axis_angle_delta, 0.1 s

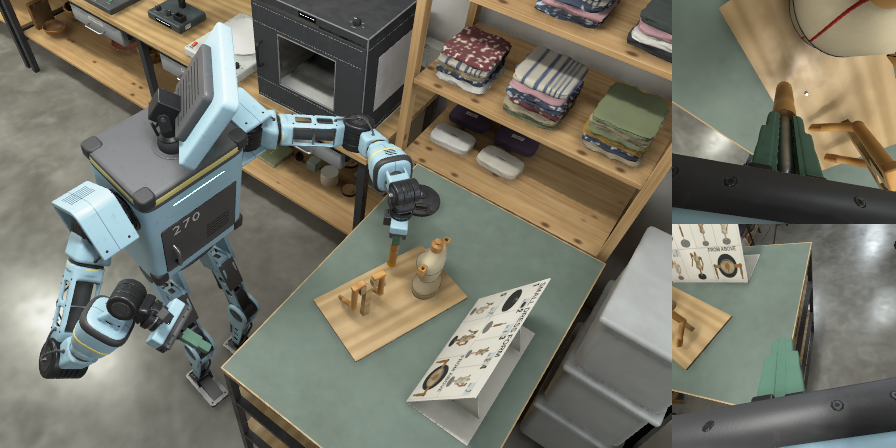R 425 -260 304, 74 34 -58, 41 -91 0, 0. L 507 376 187, 0 0 -100, 56 -83 0, 11. Base. Camera 1035 -536 1534, -40 48 -78, 74 67 3

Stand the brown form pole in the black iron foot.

right position: 0.0 0.0 0.0; gripper: 0.0
left position: -1.2 3.3 0.2; rotation: 0.00 0.00 1.00 9.0; gripper: 0.0
base: 0.0 0.0 0.0
